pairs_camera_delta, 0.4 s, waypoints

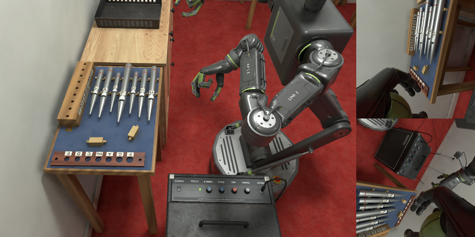R 12 -431 1113, -80 57 18, 57 82 -3, 35, tips 15 22 124, 24 72 125, 6 72 125, -10 40 66, -21 39 59. L 97 -81 1002, -24 94 23, 93 29 -21, 37, tips 15 -21 124, 24 -73 125, 7 -73 125, -10 -40 66, -21 -39 60. Base. Camera 1717, 1 -62 -79

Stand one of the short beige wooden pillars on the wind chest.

R: position x=+0 y=+0 z=+0 grip=+1 thumb thumb_x=+0 thumb_y=+0 thumb_z=+0 index index_x=+0 index_y=+0 index_z=+0 middle middle_x=+0 middle_y=+0 middle_z=+0 ring ring_x=+0 ring_y=+0 ring_z=+0 little little_x=+0 little_y=+0 little_z=+0 | L: position x=+0 y=+0 z=+0 rotation rx=+0.0 ry=-0.1 rz=+0.0 grip=-1 thumb thumb_x=+0 thumb_y=+0 thumb_z=+0 index index_x=+0 index_y=+1 index_z=+0 middle middle_x=+0 middle_y=+0 middle_z=+0 ring ring_x=+0 ring_y=+0 ring_z=-1 little little_x=+0 little_y=+0 little_z=+0 | base forward=+57 left=-3 turn_left=+0.4
